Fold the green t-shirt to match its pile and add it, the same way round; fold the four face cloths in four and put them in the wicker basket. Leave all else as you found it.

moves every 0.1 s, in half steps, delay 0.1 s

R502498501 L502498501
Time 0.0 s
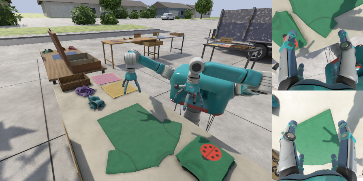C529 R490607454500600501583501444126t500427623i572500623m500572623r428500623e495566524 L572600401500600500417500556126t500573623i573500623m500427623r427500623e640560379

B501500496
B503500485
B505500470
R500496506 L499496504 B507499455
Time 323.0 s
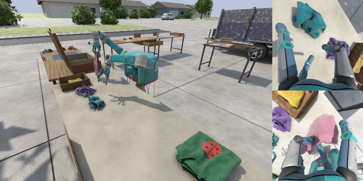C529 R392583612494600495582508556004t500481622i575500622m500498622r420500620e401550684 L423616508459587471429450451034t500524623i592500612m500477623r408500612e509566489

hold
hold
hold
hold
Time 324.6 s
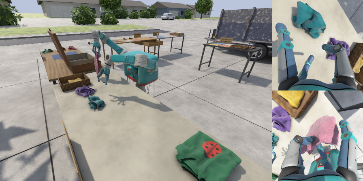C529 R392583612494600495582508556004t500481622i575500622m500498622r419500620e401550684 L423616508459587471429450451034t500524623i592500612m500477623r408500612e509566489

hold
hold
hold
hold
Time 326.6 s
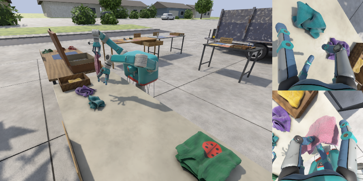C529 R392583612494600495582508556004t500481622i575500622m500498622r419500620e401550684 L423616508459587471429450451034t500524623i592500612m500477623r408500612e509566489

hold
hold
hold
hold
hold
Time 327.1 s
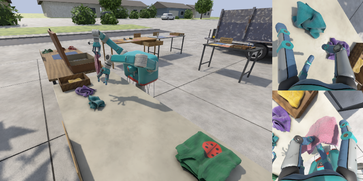C529 R392583612494600495582508556004t500481622i575500622m500498622r419500620e401550684 L423616508459587471429450451034t500524623i592500612m500477623r408500612e509566489

hold
hold
hold
hold
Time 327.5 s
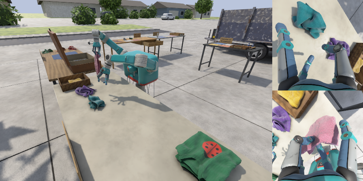C529 R392583612494600495582508556004t500481622i575500622m500498622r419500620e401550684 L423616508459587471429450451034t500524623i592500612m500477623r408500612e509566489

hold
R498500499
R493502496
R484506491
R476508488
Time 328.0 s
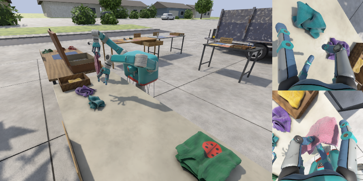C529 R390583612494600495582508556004t500481622i575500622m500498622r418500620e401550684 L423616508459587471429450451034t500524623i592500612m500477623r408500612e509566489

R469512481
R461516478501500498500
R454520474
R449520470
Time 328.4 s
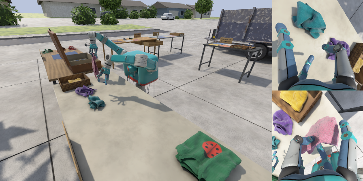C529 R382587607495600496582507557004t500481622i575500622m500498622r418500620e399552679 L423616508459587471429450451034t500524623i592500612m500477623r408500612e509566489

R448518469e491506464
R449518470499500502500
R449516470497500503500
R448516469497500503500
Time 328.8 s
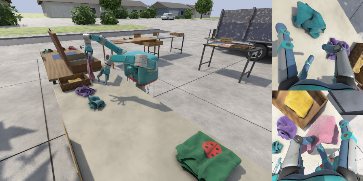C529 R371592600494600496582507557004t500481622i575500622m500498622r418500620e396554671 L423616508459587471429450451034t500524623i592500612m500477623r408500612e509566489

R448514469499500504500
R449514468499500504500
R452516467496500505500
R452518467494500508500
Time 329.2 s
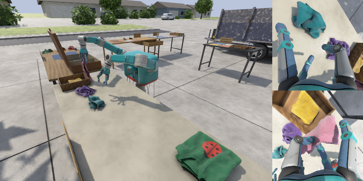C529 R359596593492600495582509556004t500481622i575500622m500498622r418500619e394557661 L423616508459587471429450451034t500524623i592500612m500477623r408500612e509566489

R452516467494500510500
R452516467494500510500
R456518468492500509500
R461516472494500508500
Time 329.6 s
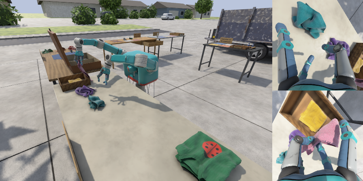C529 R348601586486599490581517556004t500481622i575500622m500498622r418500619e393561653 L423616508459587471429450451034t500524623i592500612m500477623r408500612e509566489

R467512477496500507500
R476508482496500507500
R483504489
R491502495497500503500
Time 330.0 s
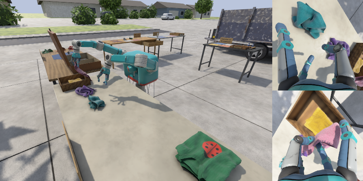C529 R341604581481597487580523555004t500481622i575500622m500498622r418500619e392565646 L423616508459587471429450451034t500524623i592500612m500477623r408500612e509566489

R497500497
hold
hold
hold
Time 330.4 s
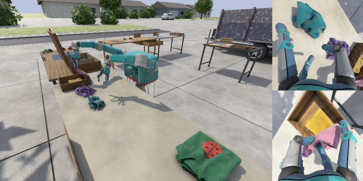C529 R340604580480597486580524555004t500481622i575500622m500498622r418500619e392566645 L423616508459587471429450451034t500524623i592500612m500477623r408500612e509566489

hold
hold
hold
R498498499499500502500
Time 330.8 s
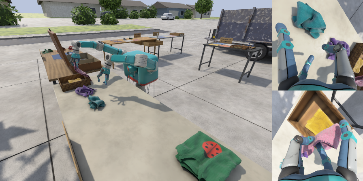C529 R340604580480597486580524555004t500481622i575500622m500498622r417500619e392566645 L423616508459587471429450451034t500524623i592500612m500477623r408500612e509566489

R491502495497500503500
R482508487495500506500
R474514481494500510500
R471516478493500512500
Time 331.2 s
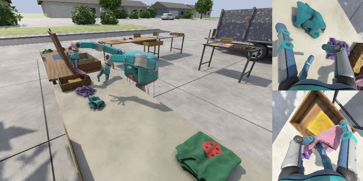C529 R336606578477596484579528554004t500481622i575500622m500498622r417500619e392567644 L423616508459587471429450451034t500524623i592500612m500477623r408500612e509566489

R468516479493500512500
R465516476491500514500
R465514476491500514500
R467514477488500514500
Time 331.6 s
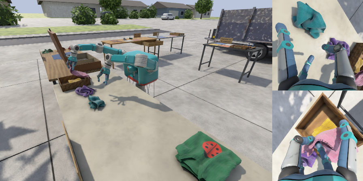C529 R329610573468592478576538553003t500481622i575500622m500498622r417500619e392571640 L423616508459587471429450451034t500524623i592500612m500477623r408500612e509566489

R467512477488500514500
R468510479490502515500
R471508478491500514500
R480504486494500510500
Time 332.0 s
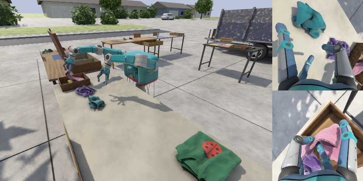C529 R321613567459587472572550549003t500481622i575500622m500497621r417500619e392575636 L423616508459587471429450451034t500524623i592500612m500477623r408500612e509566489

R488502493495500506500
hold
R500496500499500502500
hold
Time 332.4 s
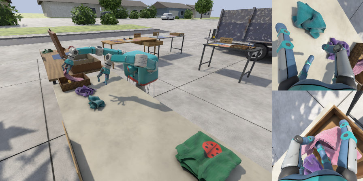C529 R318614566456584469569554548003t500481622i575500622m500497621r417500619e392578634 L423616508459587471429450451034t500524623i592500612m500477623r408500612e509566489

hold
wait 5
R500496500
R497496497499500502500
R492498494497500503500
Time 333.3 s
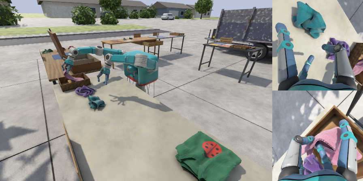C529 R318614565456584469569554548003t500481622i575500622m500497621r417500619e392578634 L423616508459587471429450451034t500524623i592500612m500477623r408500612e509566489

R488498493498500506500
R485498490496500507500
R485498490494500510500
R486500491493500512500
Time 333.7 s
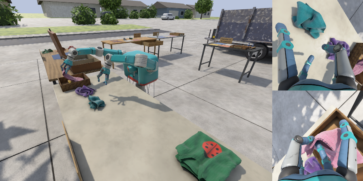C529 R315614564453582467567558546003t500480622i575500622m500497621r417500619e393580631 L423616508459587471429450451034t500524623i592500612m500477623r408500612e509566489

R488502495491502511500
R501508498496500505500
R509514505
R517520511503500497500
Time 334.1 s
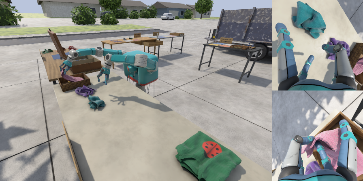C529 R313616562447577464563564544003t500480622i575500622m500497621r417500619e391580634 L423616508459587471429450451034t500524623i592500612m500477623r408500612e509566489

R524526518504500493500
R530522520506500490500
R532516521507500488500
R536510525509500486500e496482523
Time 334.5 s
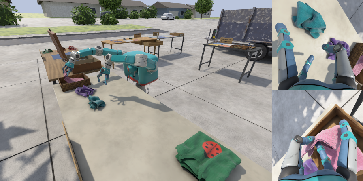C529 R318622565451580466566559545003t500480622i575500622m500497621r417500619e389579640 L423616508459587471429450451034t500524623i592500612m500477623r408500612e509566489

R539510528510500485500
R539510528510500485500
R538510527510500485500
R536512525510498485500
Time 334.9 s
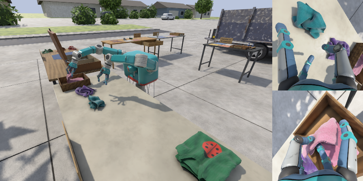C529 R326625571460587472572549549003t500481622i575500622m500497621r417500619e388576646 L423616508459587471429450451034t500524623i592500612m500477623r408500612e509566489

R535514524510500485500
R532516521509500486500
R528518523510500488500
R528522523510500488500
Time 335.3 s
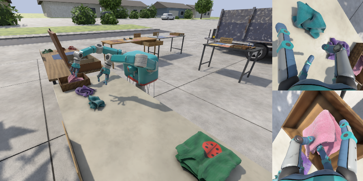C529 R334629576470593479577537552003t500481622i575500622m500498622r417500619e388575649 L423616508459587471429450451034t500524623i592500612m500477623r408500612e509566489

R526522519509500486500
R521518515507500488500
R518516513506500490500
R515514510506500492500
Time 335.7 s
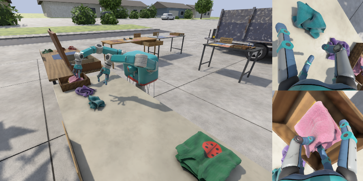C529 R339634580479597485580526554003t500481622i575500622m500498622r417500619e387576651 L423616508459587471429450451034t500524623i592500612m500477623r408500612e509566489

R509512508504500495500
R506508505503500497500
R505502504
R503498503
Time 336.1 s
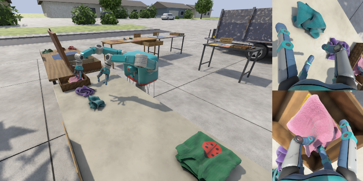C529 R341637582483598488581521555003t500481622i575500622m500498622r417500619e387577651 L423616508459587471429450451034t500524623i592500612m500477623r408500612e509566489

hold
hold
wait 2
R505500504503500497500
R507504504502500494500
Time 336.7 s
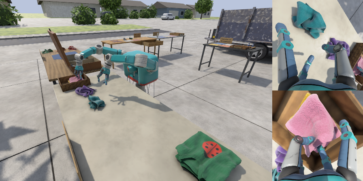C529 R341637582483598489581520555003t500481622i575500622m500498622r417500619e387577651 L423616508459587471429450451034t500524623i592500612m500477623r408500612e509566489

R509508505504500493500
R512508507505500491500
R512510507508498491500
R511510509508498491500
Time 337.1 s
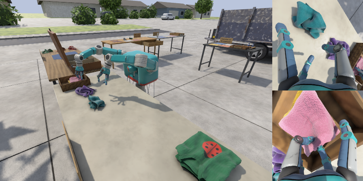C529 R343640584489599492582513556003t500481622i575500622m500498622r417500619e386578650 L423616508459587471429450451034t500524623i592500612m500477623r408500612e509566489

R509510508505500491500
R506506505502502494500
R505500504503500497500
hold
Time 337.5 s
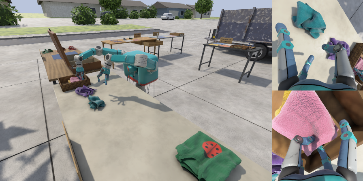C529 R345642585495600496582507556003t500482621i575500622m500498622r417500619e386580648 L423616508459587471429450451034t500524623i592500612m500477623r408500612e509566489

hold
Rt500498500i498500501m500496496r496500497
Rt500489502m500504501r499500499
Rt500489502m500504501
Rt500491501m500504501r498500499
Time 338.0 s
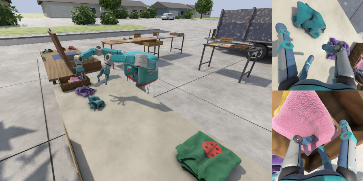C529 R345642585495600496582506557008t500478622i574500623m500499622r417500619e386580648 L423616508459587471429450451034t500524623i592500612m500477623r408500612e509566489

Rm500504501
Rm500504501
Rt500499500m500504501r499500499
Rm500504500
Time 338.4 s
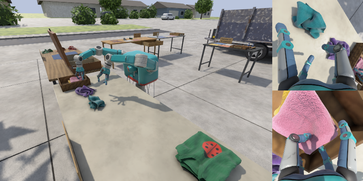C529 R345642585495600496582506557021t500469623i573500623m500504623r417500619e386580648 L423616508459587471429450451034t500524623i592500612m500477623r408500612e509566489

Rm500504500r502500501
Rm500504500r505500502
Rm500504500r506500503
Rm500504500r506500503
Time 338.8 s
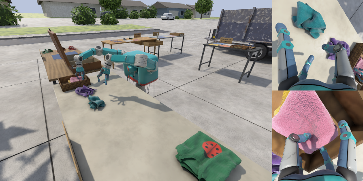C529 R345642585495600496582506557026t500469623i573500623m500508623r419500619e386580648 L423616508459587471429450451034t500524623i592500612m500477623r408500612e509566489

Rm500504500r506500502
Rm500504500
Rm500504500r503500501
Rm500504500
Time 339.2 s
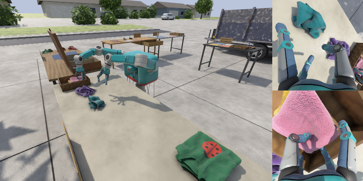C529 R345642585495600496582506557030t500469623i573500623m500512623r427500623e386580648 L423616508459587471429450451034t500524623i592500612m500477623r408500612e509566489

Rm500504500
Rm500504500
Rm500504500
Rm500505500
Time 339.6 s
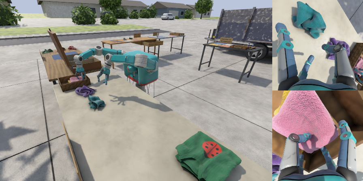C529 R345642585495600496582506557035t500469623i573500623m500517623r427500623e386580648 L423616508459587471429450451034t500524623i592500612m500477623r408500612e509566489

Rm500505500
Rm500504500
hold
hold
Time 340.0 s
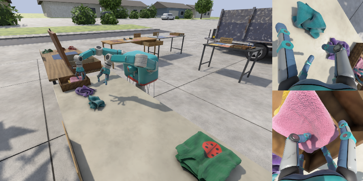C529 R345642585495600496582506557040t500469623i573500623m500522623r427500623e386580648 L423616508459587471429450451034t500524623i592500612m500477623r408500612e509566489

R502490501
R502482501501500498500
R504470501503500497500
R506462502503500497500
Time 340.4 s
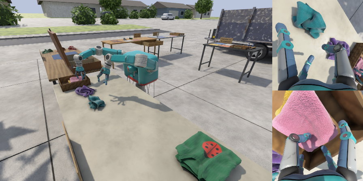C529 R345640585496600497582505557041t500469623i573500623m500523623r427500623e387580648 L423616508459587471429450451034t500524623i592500612m500477623r408500612e509566489

R508458506499500502500
R509458508495500506500
R511458509495500509500
R511460509495500509500
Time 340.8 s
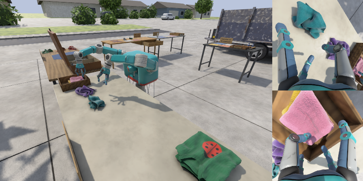C529 R347631586494600495582508557041t500469623i573500623m500523623r427500623e387575650 L423616508459587471429450451034t500524623i592500612m500477623r408500612e509566489

R510470506495500506500
R509480505496500505500
R505488504
hold
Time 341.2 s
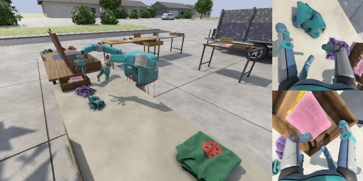C529 R348626587489599492582513556041t500469623i573500623m500523623r427500623e388571655 L423616508459587471429450451034t500524623i592500612m500477623r408500612e509566489

hold
R494498498
R486500491
R476504485499500502500
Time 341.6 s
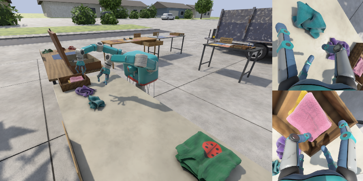C529 R347626587489599492582513556041t500469623i573500623m500523623r427500623e388571655 L423616508459587471429450451034t500524623i592500612m500477623r408500612e509566489

R467508480497500503500
R464514478497500503500
R464520478497500503500
R469526481499500504500
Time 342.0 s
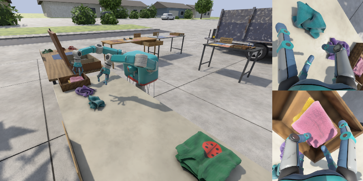C529 R340629582488599491581515556041t500469623i573500623m500523623r427500623e388575647 L423616508459587471429450451034t500524623i592500612m500477623r408500612e509566489

R473530485
R478540489499500502500
R484544491
R490544497
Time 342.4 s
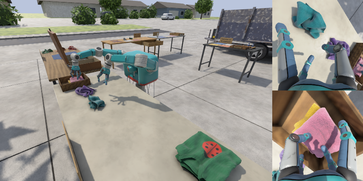C529 R334637579486599490581517556041t500469623i573500623m500523623r427500623e389582639 L423616508459587471429450451034t500524623i592500612m500477623r408500612e509566489

R498540499
R500528500
R502516501
R502506501
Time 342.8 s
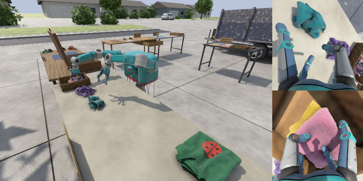C529 R333645578486599490581517556041t500469623i573500623m500523623r427500623e388587638 L423616508459587471429450451034t500524623i592500612m500477623r408500612e509566489

hold
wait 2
R500502500
R500504500
hold
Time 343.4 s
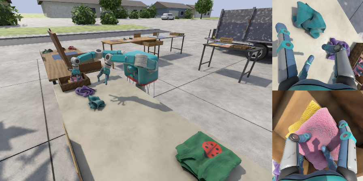C529 R333646578486599490581517556041t500469623i573500623m500523623r427500623e388588638 L423616508459587471429450451034t500524623i592500612m500477623r408500612e509566489

hold
R503500503
R505500504
R508500506
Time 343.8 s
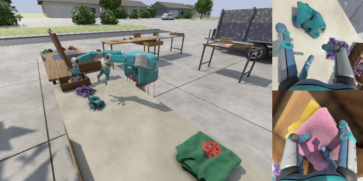C529 R333647578486599490581517556040t500468623i573500623m500522622r427500623e388588638 L423616508459587471429450451034t500524623i592500612m500477623r408500612e509566489

R514500509
R517498511
R517498511e496482523 Le500500500
R517498511
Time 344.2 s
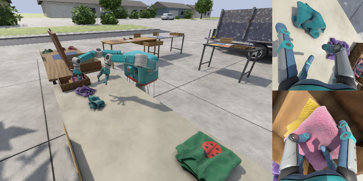C529 R336647580486599490581517556038t500468623i573500623m500519622r427500623e387586642 L423616508459587471429450451034t500524623i592500612m500477623r408500612e509566489

R518498513
R517500511
R514498512
R511498509
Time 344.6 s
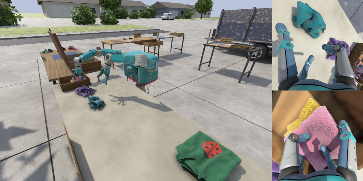C529 R339647582486599490581517556038t500468623i573500623m500519621r427500623e386583647 L423616508459587471429450451034t500524623i592500612m500477623r408500612e509566489

R508498506
hold
hold
hold
R502492501t500505500i523500485m500505502r477500485
